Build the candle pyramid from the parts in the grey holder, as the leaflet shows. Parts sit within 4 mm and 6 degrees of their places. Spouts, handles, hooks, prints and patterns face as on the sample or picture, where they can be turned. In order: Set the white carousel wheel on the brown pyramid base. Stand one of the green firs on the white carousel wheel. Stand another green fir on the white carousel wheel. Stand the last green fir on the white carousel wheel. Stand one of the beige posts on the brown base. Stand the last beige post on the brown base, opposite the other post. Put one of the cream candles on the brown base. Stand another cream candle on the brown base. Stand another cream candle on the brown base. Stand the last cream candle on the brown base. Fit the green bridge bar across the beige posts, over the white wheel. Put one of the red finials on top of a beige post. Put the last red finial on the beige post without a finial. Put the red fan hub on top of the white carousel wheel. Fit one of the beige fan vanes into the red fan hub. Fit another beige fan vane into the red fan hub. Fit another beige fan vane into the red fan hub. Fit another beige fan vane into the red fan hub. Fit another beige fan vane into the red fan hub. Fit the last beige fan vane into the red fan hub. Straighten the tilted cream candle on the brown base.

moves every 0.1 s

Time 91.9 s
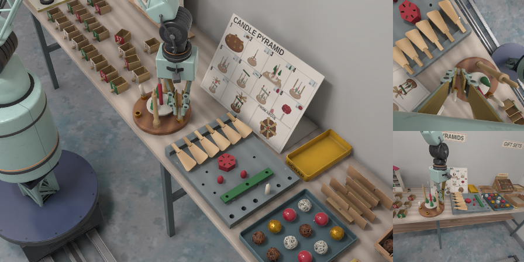C549 R488805540500600500401500515012e422624552

R501501500
hold
R500500500
hold
hold
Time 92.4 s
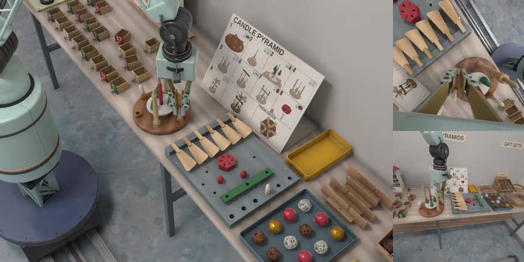C549 R488805540500600500401500515012e421624551

R500500500500500500511
hold
hold
hold
hold
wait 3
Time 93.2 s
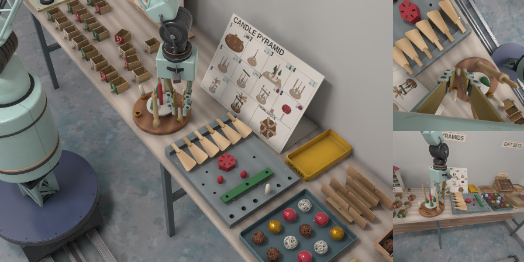C549 R488805540500600500401500515023e421624552

R501490500
R501478499
R502470497
R506470493
R517471481
